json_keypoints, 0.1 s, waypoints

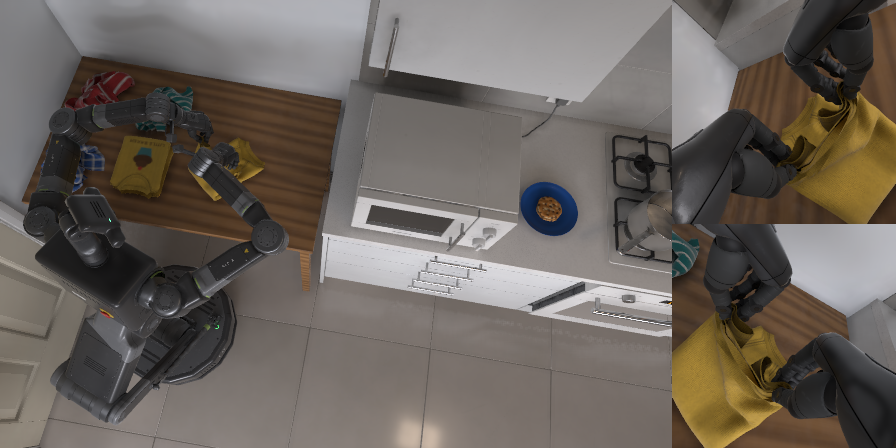R 527 -55 935, -6 5 -100, 99 11 -6, 0, tips 15 42 124, 22 54 126, 5 55 125, -13 47 122, -28 49 109. L 569 53 936, -8 1 -100, -72 69 7, 0, tips 16 -42 123, 22 -54 127, 5 -52 125, -12 -47 121, -27 -49 110. Base. Camera 31 -696 2441, 32 13 -94, 49 -87 5
{"right": {"points": [534.2, -61.1, 1054.6, 516.6, -56.2, 935.6, 536.5, -54.1, 934.4], "thumb": [14.8, 42.1, 124.4], "index": [22.1, 54.2, 126.4], "middle": [4.6, 54.6, 125.4], "ring": [-12.6, 46.7, 121.7], "little": [-28.0, 48.8, 109.1]}, "left": {"points": [578.9, 52.2, 1055.7, 561.8, 60.2, 936.7, 576.2, 46.4, 935.4], "thumb": [15.7, -41.9, 123.4], "index": [21.6, -54.0, 126.7], "middle": [4.6, -51.6, 125.5], "ring": [-12.1, -47.2, 121.4], "little": [-27.1, -48.9, 109.6]}, "base": [0.0, 0.0, 0.000]}

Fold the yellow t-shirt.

{"right": {"points": [578.1, -73.7, 1024.3, 557.5, -67.7, 905.8, 577.3, -65.4, 904.2], "thumb": [19.9, 79.7, 102.7], "index": [18.8, 30.8, 115.4], "middle": [4.9, 43.7, 120.1], "ring": [-12.6, 46.6, 121.7], "little": [-28.0, 48.7, 109.1]}, "left": {"points": [621.8, 40.0, 1025.5, 602.7, 48.8, 906.9, 617.1, 35.0, 905.2], "thumb": [19.8, -74.9, 104.9], "index": [18.9, -28.9, 114.7], "middle": [5.0, -40.6, 119.4], "ring": [-12.1, -47.1, 121.4], "little": [-27.0, -48.9, 109.6]}, "base": [0.1, 0.0, 0.000]}
